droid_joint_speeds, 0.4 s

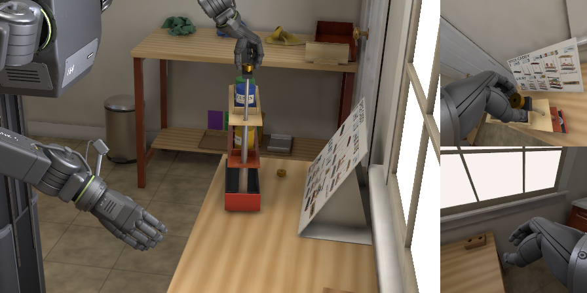R joints 75 102 -124 136 -25 -34 161, 371 -330 303, 46 54 -71, 77 -64 0, 24, tips 13 21 104, 18 58 106, 3 58 105, -11 58 103, -23 60 91. L joints 134 63 -141 131 60 -78 108, 454 309 422, 0 0 -100, -77 -64 0, 35, tips 12 -15 105, 18 -63 105, 3 -63 105, -11 -64 102, -23 -65 92. Torso joints 924. Base. Camera 633 -1278 889, -14 91 -40, 99 16 2

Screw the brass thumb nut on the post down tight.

[0.00, 0.00, 0.00, 0.00, 0.00, 0.00, 0.00, 0.70, 0.000, 0.000, 0.000, 0.000, 0.000, 0.000, 0.000, 0.000, 0.000, 0.000, 0.000, 0.000, 0.000, 0.000, 0.000, 0.00, 0.00, 0.00, 0.00, 0.00, 0.00, 0.00, 0.73, 0.000, -0.011, 0.000, 0.000, 0.009, 0.000, 0.000, 0.010, 0.000, 0.000, 0.015, 0.000, 0.000, 0.015, 0.000, 0.000, 0.000, 0.000, 0.000]
